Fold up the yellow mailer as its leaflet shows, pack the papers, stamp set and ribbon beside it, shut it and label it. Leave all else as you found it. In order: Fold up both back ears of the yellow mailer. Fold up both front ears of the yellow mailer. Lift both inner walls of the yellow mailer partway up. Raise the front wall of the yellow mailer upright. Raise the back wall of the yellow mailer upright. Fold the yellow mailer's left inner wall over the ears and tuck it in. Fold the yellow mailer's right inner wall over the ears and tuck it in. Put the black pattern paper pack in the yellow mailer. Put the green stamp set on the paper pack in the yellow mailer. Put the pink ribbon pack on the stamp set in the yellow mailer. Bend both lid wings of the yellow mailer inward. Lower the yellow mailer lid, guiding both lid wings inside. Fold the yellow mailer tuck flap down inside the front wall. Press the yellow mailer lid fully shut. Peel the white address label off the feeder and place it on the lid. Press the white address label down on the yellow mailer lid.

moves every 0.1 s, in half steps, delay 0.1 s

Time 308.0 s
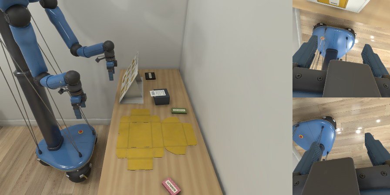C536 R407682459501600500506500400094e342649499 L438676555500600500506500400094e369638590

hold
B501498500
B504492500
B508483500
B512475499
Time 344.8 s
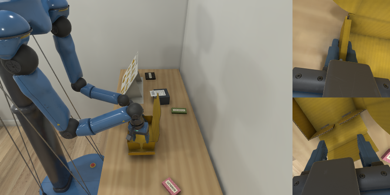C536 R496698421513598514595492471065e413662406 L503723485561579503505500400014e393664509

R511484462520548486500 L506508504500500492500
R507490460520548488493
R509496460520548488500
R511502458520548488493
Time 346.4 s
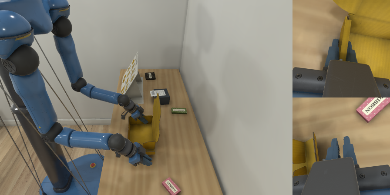C536 R508708394564576511505511401013e392665403 L503723485561579503505500400014e393664509

hold
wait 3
R500500502
hold
hold
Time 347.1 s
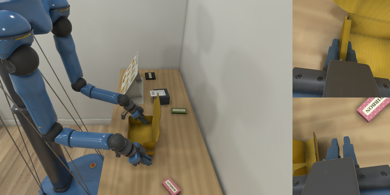C536 R508708394564576512505511401013e392665403 L503723485561579503505500400014e393664509

hold
R502494528512500500540
R505486556524500502500
R505484566528500502500
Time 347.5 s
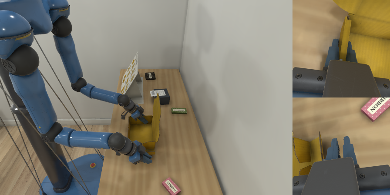C536 R508707398564575516505517402013e392665403 L503723485561579503505500400014e393664509

R507484570530500502500
R501488584528500502500
R497496600524500502500
R495512600520500502500
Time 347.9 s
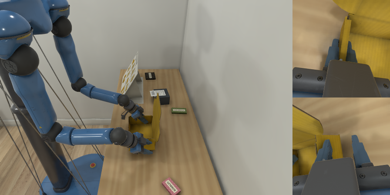C536 R508703415563571532504537407050e392665403 L503723485561579503505500400014e393664509

R495526588514500502500
R493536564504498500500
R495538540492498500495
R496532518484498500500
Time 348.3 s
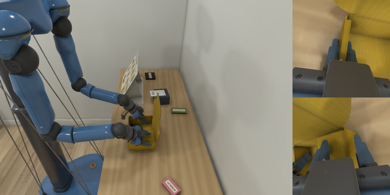C536 R507709432563568536504544410052e391665404 L503723485561579503505500400014e393664509

R500524504482500500500
R500522500480500500500
R502520498478500500489
R502522496472500498500
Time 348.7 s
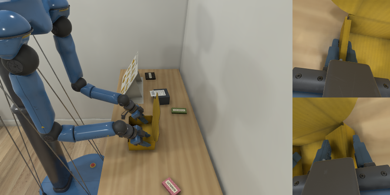C536 R507713433563573527505531405043e391665404 L503723485561579503505500400014e393664509

R502530496466500498496
R504534496462500499500
R506534498466500500500
R506522498480500500500
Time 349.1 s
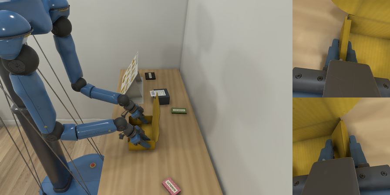C536 R507719433564576507505506400035e393665404 L503723485561579503505500400014e393664509

R502508498492500500465 L504510504
R502502494
R502502490
R502500492
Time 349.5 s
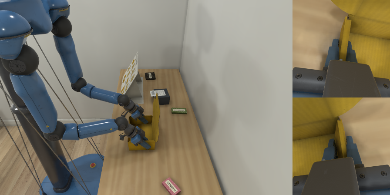C536 R507721431564577503505500400020e395665405 L503723485561579503505500400014e393664509

R502500496
hold
R504500498
hold
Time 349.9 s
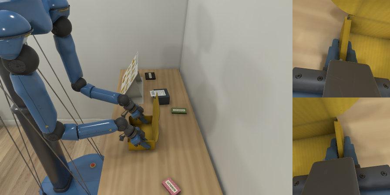C536 R507721430564577503505500400015e394665405 L503723485561579503505500400014e393664509

hold
hold
R504502500500500500504
R502512500
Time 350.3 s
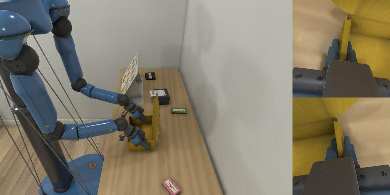C536 R507721430564577503505500400014e394665405 L503723485561579503505500400014e393664509

R502524498
R502536498
R502544498
R500542500
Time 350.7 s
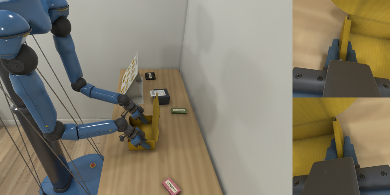C536 R507722430564576503504500400014e395664405 L503723485561579503505500400014e393664509

R502540498500500500509
R502540498
R504538498
hold
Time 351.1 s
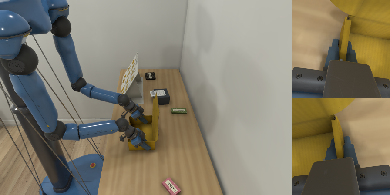C536 R507723430562578503504500400015e396664405 L503723485561579503505500400014e393664509

R504534498500500494520 L504508502500500494521
R504514498 L508502502
R504496498 L510494502
R504492500 L512492502
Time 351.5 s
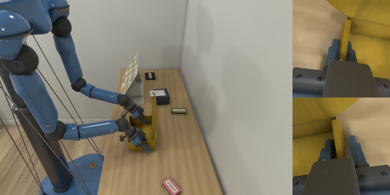C536 R507723430561579503505500400035e396665405 L503723485561579503505500400014e393664509

R502488500 L506486502
R488454498 L490456500
R478422498 L480422498
R482442500 L484442498
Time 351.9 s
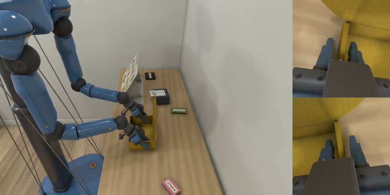C536 R506716430564577503505500400035e393665404 L503716485563578503505500400035e391665509

L494480500
hold
hold
hold
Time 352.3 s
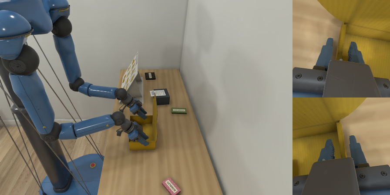C536 R504711430564577503505500400035e391665404 L501711485563577503505500400035e389665510

hold
L496498498
R496498498 L494498500
hold
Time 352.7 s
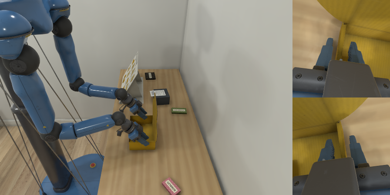C536 R504711430564577503505500400035e391665404 L501711485564577503505500400035e389665510

R500500500 L500500500
hold
hold
R494476500 L500468500
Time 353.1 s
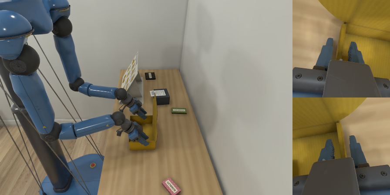C536 R504711430564577503505500400035e390665404 L501711485564577503505500400035e388665510

R484452500 L494436502500502500500
R462448499500500502500 L472432516500504502500
R440454495500500504500 L448446533502506504500
R422466489500500504500 L425468547500508504500
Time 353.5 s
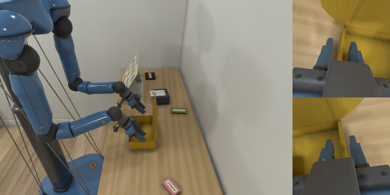C536 R498701430563577503505500400035e387665402 L497699488563578502503500400035e386665511

R416476481500500506500 L411490557500508504500
R420486465498500506500 L405500559500508504500
R429492449498500504500 L405502559500508504500
R443498443500500504500 L411502557502508504500
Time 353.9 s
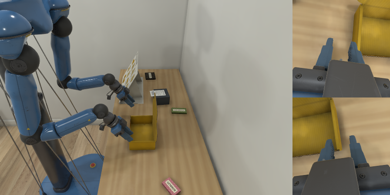C536 R480697424560580502505499400035e373663397 L477696500560580498496500400035e367663515

R455500445500500504500 L419502553502506504500
R463502452500500504500 L433502543500506504500
R471502462500500504500 L448502533
R486500480 L472502518500502502500
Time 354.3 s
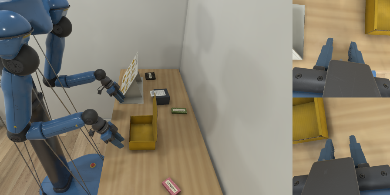C536 R470696413558581503505500400035e359659398 L461696511558581495491500400035e349657510

L492502506
R502502500
hold
L500500500
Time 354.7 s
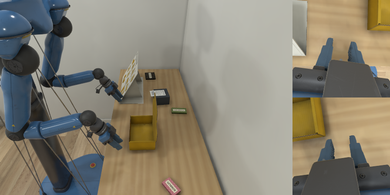C536 R469697411557582503505500400035e357658399 L459696512557582495490500400035e346655507

hold
B499502500
B499505500
B498508500
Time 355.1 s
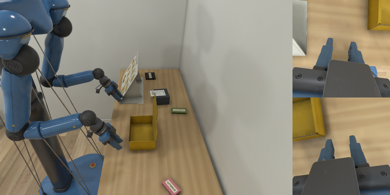C536 R469697411557582503505500400035e357658399 L458696513557582495491500400035e345655507

B497512500
B496517500
R498498502 B495521500
B494525499
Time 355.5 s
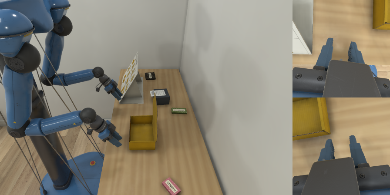C536 R468697417557582503505500400035e355658405 L457696518557582495491500400035e344655512

B493528499
B492532500
B492535500
B491538499
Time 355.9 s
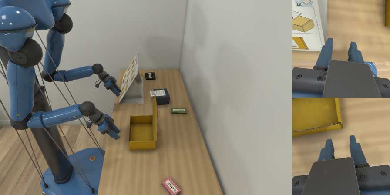C536 R464697430557582503505500400035e352658417 L453696532557582495490500400035e340655524

B490540499
B489543500
B489545500
B489547499
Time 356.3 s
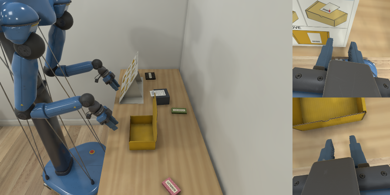C536 R458697448557582503505500400035e347658434 L448696550557582495490500400035e335655542

B488549499
B488551499
B488551499
B488552499
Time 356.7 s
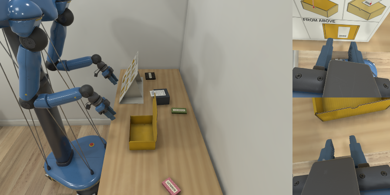C536 R452697470557582503504500400035e340658456 L442696571557582494490500401035e329655564

B487552499
B487552499
B487551500
B488550500
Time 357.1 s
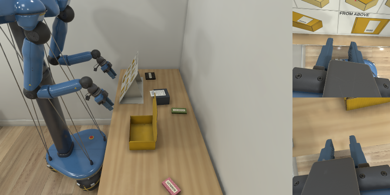C536 R445696493557582502504500400035e334658479 L435696594557582494490500401035e323655587

B488549499
B489548499
B489546499
B489544499
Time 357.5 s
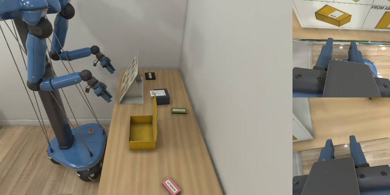C536 R439696514557582502504500400035e327658501 L429696615557582494490500401035e317655609

B490542499
B491539500
B491536500
B492533500
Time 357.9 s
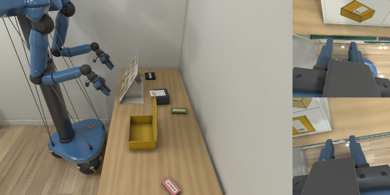C536 R434696532558582502504500400035e322658519 L424696633557582494489500401035e312655627

B493529499
B494525499
B495522500
B496518500
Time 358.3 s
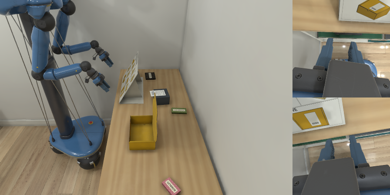C536 R431696544557582502504500400035e318658533 L421697646557582494489500401035e309655640

B497514500
B497509500
B498505500
hold
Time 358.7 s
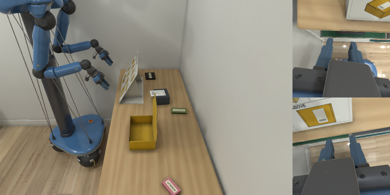C536 R429696550557582502504500400035e317658539 L420697651557582494489500401035e307655647

hold
hold
hold
hold
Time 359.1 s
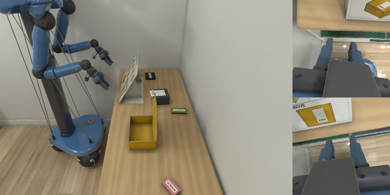C536 R429697549557582502504500400035e316658539 L420696651557582494489500401035e307655647

hold
hold
hold
hold
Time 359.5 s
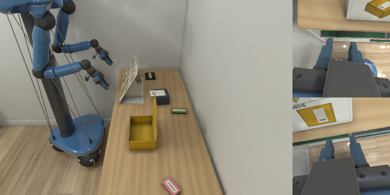C536 R429696550557582502504500400035e316658539 L419696651557582494489500401035e307655647

R500508500e500508500 L500508500e500508500
R500522500e500522500 L500522500e500522500
R500538500e500536500 L500538500e500536500
R500546500e500542500 L500546500e500542500
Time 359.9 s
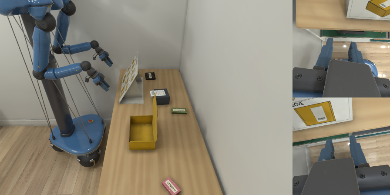C536 R429700550557582502504500400035e316660539 L420700651557582494489500401035e307657647

R500548500e498542500 L500548500e500542500
R500544500e500540500 L500544500e500540500
R500532500e500540500 L500534500e500540500
R500516500e502530500 L500516500e500530500
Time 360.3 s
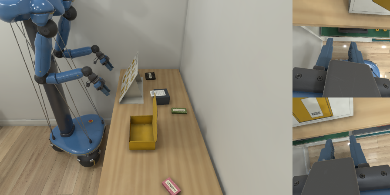C536 R429710550557582502504500400035e316670539 L420710651557582494489500401035e307667647

hold
hold
hold
hold
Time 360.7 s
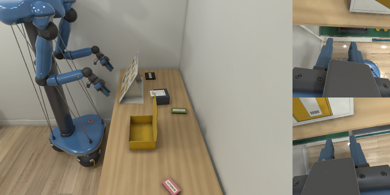C536 R429711550557582502504500400035e317673539 L420711651557582494489500401035e307670647

L528492513500502500500
L561484526500504500500
L585478534500504500500
L597476537500506500500
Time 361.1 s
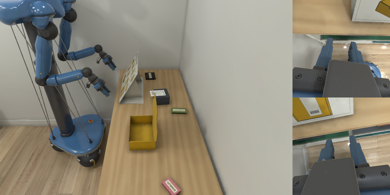C536 R429711550558582502504500400035e316673539 L428709655557582493487500401035e314674646

L603478539500506502500
L605484535500506502500
L607492527500506500500
L609500519500506500500
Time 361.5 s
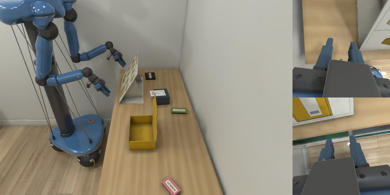C536 R429712550557582502504500400035e317673539 L452705662556582490482500402035e341680650

L610508513500506500500
L612516509502506498500
L612520505
L610522503500502500500
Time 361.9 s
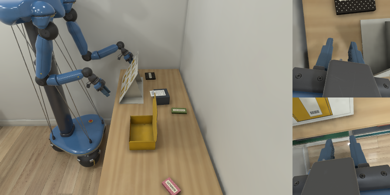C536 R429712550557582502504500400035e316673539 L476708665556582488478500402035e365678655

L610522495
L608524487
L599524473
L587522462
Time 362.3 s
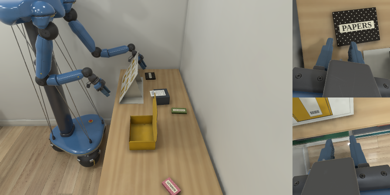C536 R429712550557582502504500400035e316673539 L501713664555582487477500403035e387670658

L569520458
L549516463
L523508477
L506504490
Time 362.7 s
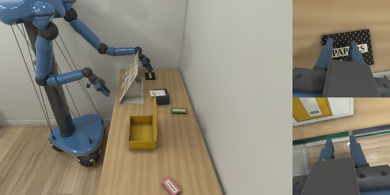C536 R429712550557582502504500400035e316673539 L515716655555582487477500403035e402661656

L498502498
hold
L500504500
L500524500
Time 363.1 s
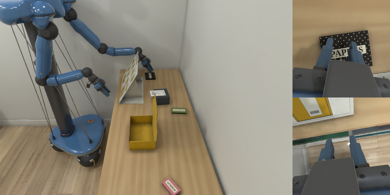C536 R429712550557582502504500400035e316673539 L515717655556582487477500403035e403660656

L502542500500500498500
L500536500
L500516502
L498508512
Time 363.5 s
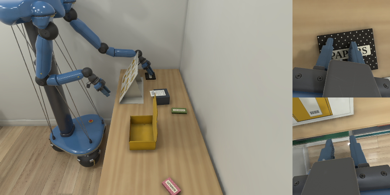C536 R429712550557582502504500400035e316673539 L515723655557581487477500403035e404659656

L495508526
L493508542
L493508550
L492508556
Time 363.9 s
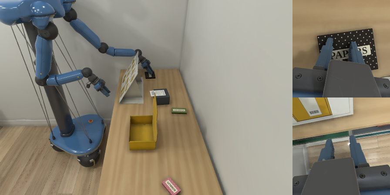C536 R429712549557582502504500400035e316673539 L514723661557581487477500403035e403659658

L490508554
L491508544
L495508534
L497508520
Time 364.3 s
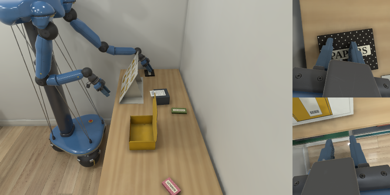C536 R429712550558582502504500400035e316673539 L513723671557581487477500403035e403659663

hold
hold
hold
L482508500
L464508501
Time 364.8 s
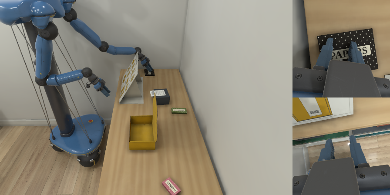C536 R429712549558582502504500400035e316673539 L513723673557581487477500403035e403659664

L448508499
L436508496
L428508496
L424508496
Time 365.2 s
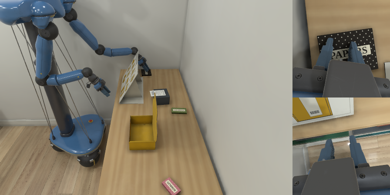C536 R429712550557582502504500400035e317673539 L503723673557581487478500403035e392667662

L424510496
L424510496
L422510496
L422510496
